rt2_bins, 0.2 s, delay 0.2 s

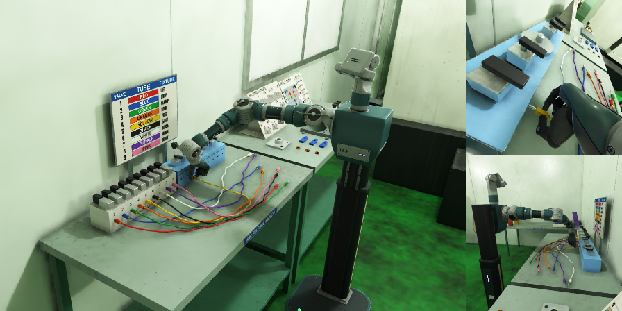R 274 -662 43, 8 -14 -99, -100 0 -9, 3, tips 18 33 107, 19 57 108, 6 45 64, -10 43 57, -22 42 52. Base. Camera 1697 375 979, -79 -46 -42, -52 85 4

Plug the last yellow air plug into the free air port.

0 128 122 128 128 128 128 255 128 128 128 128 128 128 128 128 128 128 128 128 128 128 128 128 128 128
